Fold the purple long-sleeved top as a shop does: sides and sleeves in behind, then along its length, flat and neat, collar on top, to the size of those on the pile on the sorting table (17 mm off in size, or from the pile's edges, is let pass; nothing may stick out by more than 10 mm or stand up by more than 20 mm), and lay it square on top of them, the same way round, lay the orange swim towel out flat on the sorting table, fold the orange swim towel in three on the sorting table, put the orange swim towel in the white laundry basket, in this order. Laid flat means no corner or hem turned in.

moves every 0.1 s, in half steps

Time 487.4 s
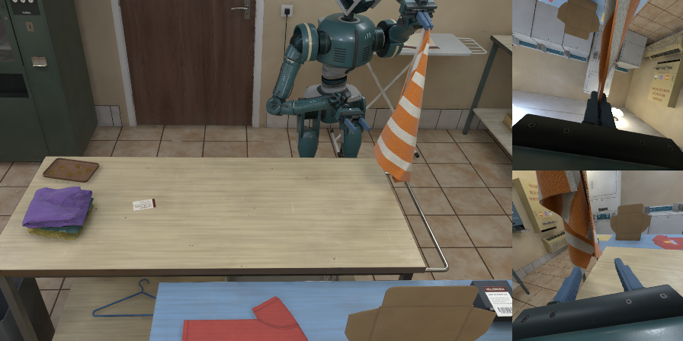C536 R617748655537514408409486461060e532765734 L647628621517530406598500518003e673651726

hold
hold
hold
hold
hold
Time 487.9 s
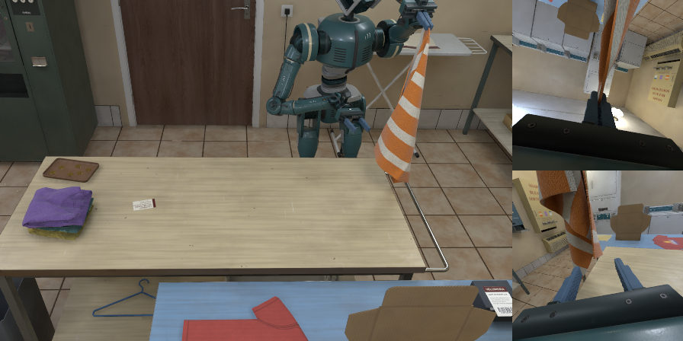C536 R617748655537514408409486461060e532765734 L647628621517530406598500518003e673651726

hold
hold
hold
hold
hold
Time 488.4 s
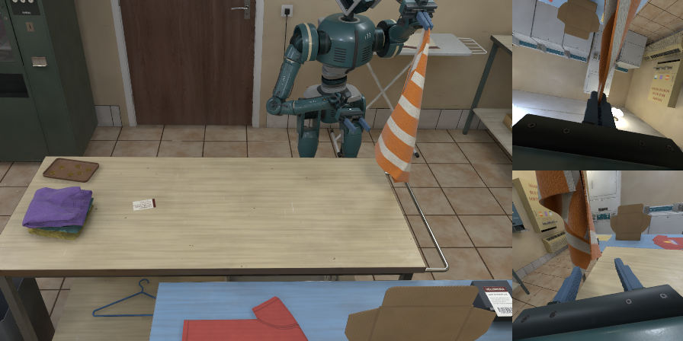C536 R617748655537514408409486461060e532765734 L647628621517530406598500518003e673651726

hold
hold
hold
hold
hold
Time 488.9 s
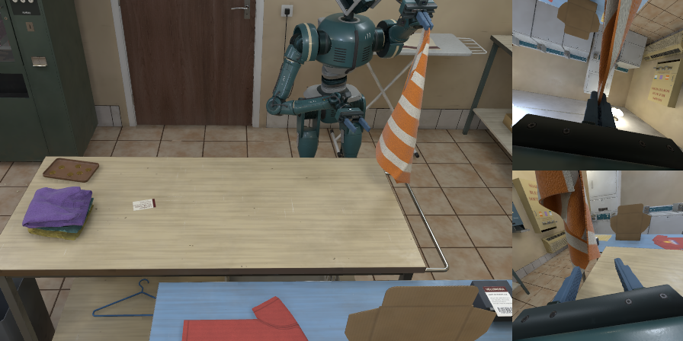C536 R617748655537514408409486461060e532765734 L647628621517530406598500518003e673651726

hold
hold
hold
hold
hold
hold
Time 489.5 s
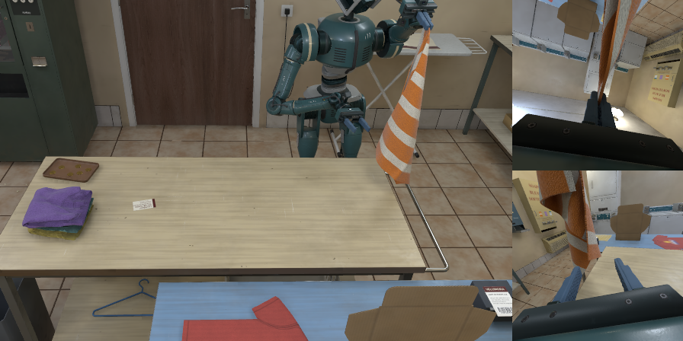C536 R617748655537514408409486461060e532765734 L647628621517530406598500518003e673651726

hold
hold
hold
hold
hold
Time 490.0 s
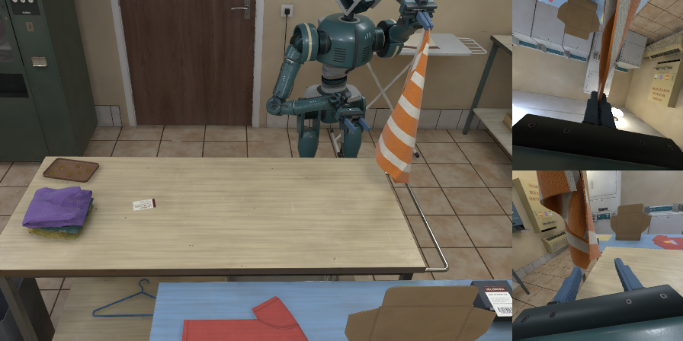C536 R617748655537514408409486461060e532765734 L647628621517530406598500518003e673651726

hold
hold
hold
hold
hold
hold
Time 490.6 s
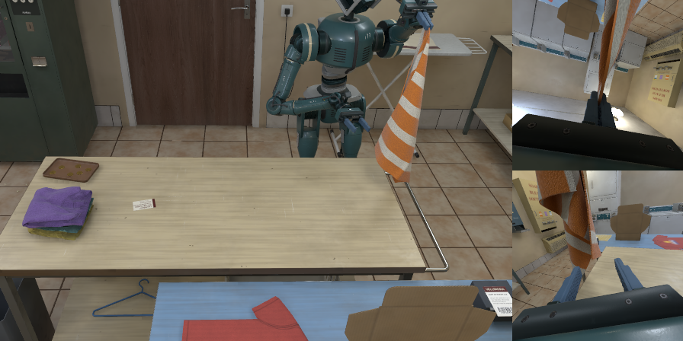C536 R617748655537514408409486461060e532765734 L647628621517530406598500518003e673651726

hold
hold
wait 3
R509502491499502498485
R520506480499506498500e530506489
R531508466498510496500
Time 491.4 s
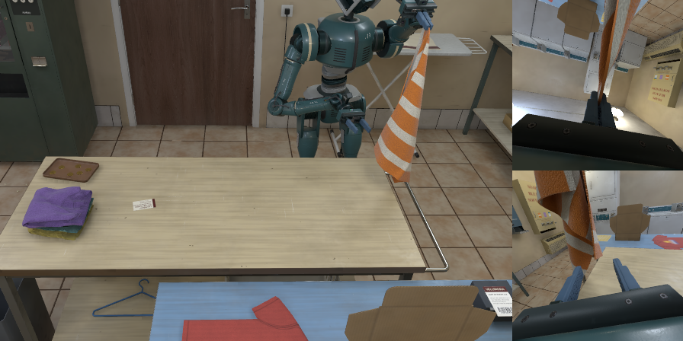C536 R618749653536513408408486462055e535766733 L647628621517530406598500518003e673651726

R536510458498512495500
R534510449498512495500
R528508446498514495500
R522506442496512495500
R519506439497508497500e540490471
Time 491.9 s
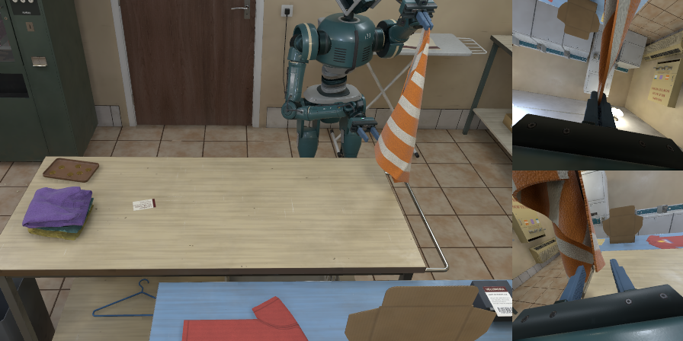C536 R626751639525509404404490474045e551768729 L647628621517530406598500518003e673651726

R511506438499506498500e531484466
R510504439499504498500e528484470
R506502451499504498500e524486476
R503502463499504498500
R501500482
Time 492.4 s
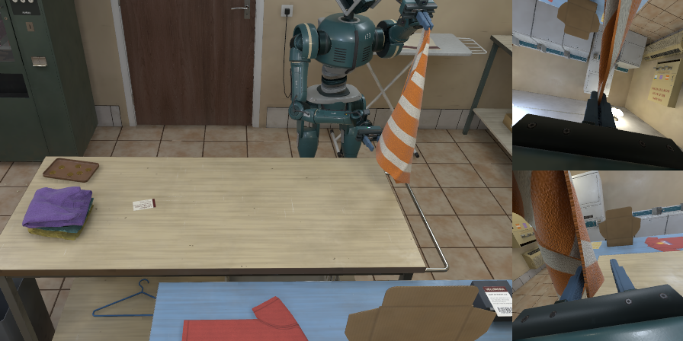C536 R629752625521507402403491479045e558764722 L647628621517530406598500518003e673651726

hold
hold
hold
R500502500
hold
hold
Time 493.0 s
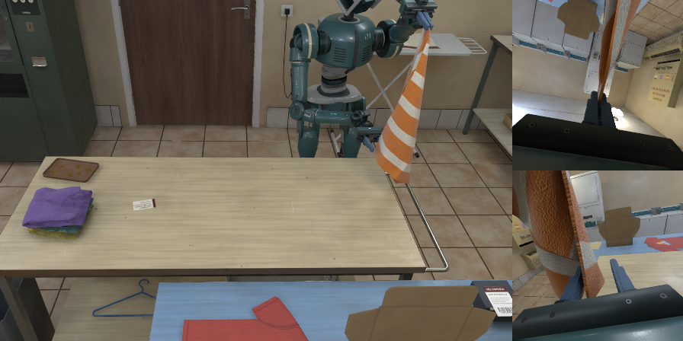C536 R629752624521507402403491479045e559764722 L647628621517530406598500518003e673651726

hold
hold
hold
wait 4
R500500500500500500460
R500500500500500500460
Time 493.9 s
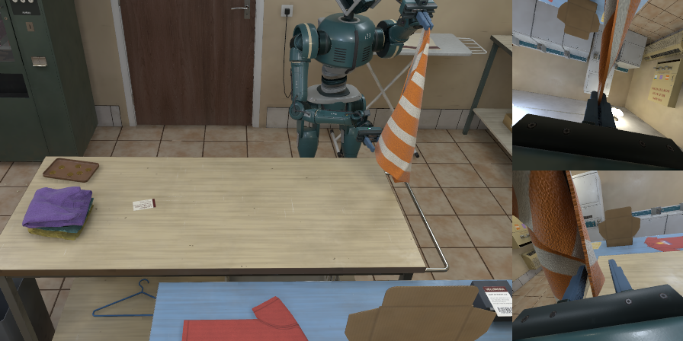C536 R629752624521507402403491479036e559764722 L647628621517530406598500518003e673651726

R500500500500500500460
hold
hold
hold
hold
